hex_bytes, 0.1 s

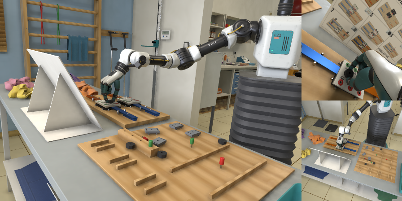R -169 255 991, 0 100 0, -78 0 -63, 9, tips 12 31 124, 18 65 126, 6 45 69, -10 42 62, -22 40 56. Base. Camera 315, 2 24 97, 100 -7 0

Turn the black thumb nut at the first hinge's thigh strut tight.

800800800800800800FFF80D8037FD800800800800800800800800800800800800800800800
